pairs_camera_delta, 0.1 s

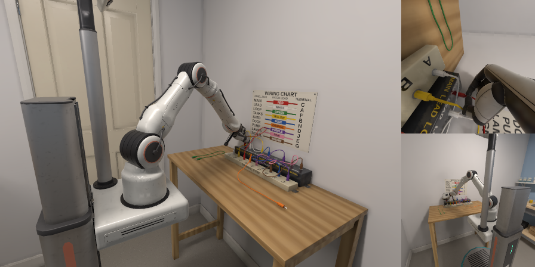R 314 56 1324, 77 48 41, -34 -24 91, 0, tips 23 56 154, 26 75 156, 9 64 90, -14 60 80, -31 59 73. Base. Camera 472, 1 -97 -24

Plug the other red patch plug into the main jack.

position x=+0 y=+1 z=+0 thumb thumb_x=+2 thumb_y=-6 thumb_z=-1 index index_x=-1 index_y=+8 index_z=-1 middle middle_x=-1 middle_y=-2 middle_z=+11 ring ring_x=+0 ring_y=-3 ring_z=+11 little little_x=+2 little_y=-4 little_z=+9 | base forward=+0 left=+0 turn_left=+0.0
